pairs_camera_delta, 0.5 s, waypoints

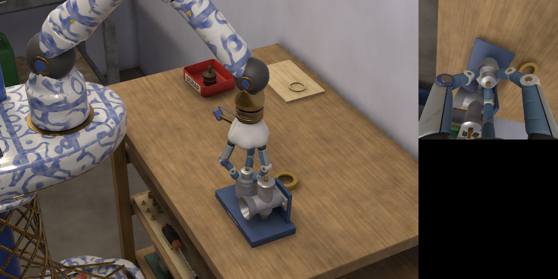R 85 72 1576, 0 81 59, 96 -17 24, 36, tips 0 -26 146, 22 13 146, -23 13 146. Base. Camera 1094, 0 -80 -60

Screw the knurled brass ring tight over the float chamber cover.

position x=+2 y=-27 z=-18 rotation rx=+0.0 ry=-0.4 rz=-0.3 grip=+31 thumb thumb_x=+0 thumb_y=-16 thumb_z=+0 index index_x=+14 index_y=+8 index_z=+1 middle middle_x=-13 middle_y=+7 middle_z=+1 | base forward=+0 left=+0 turn_left=+0.0
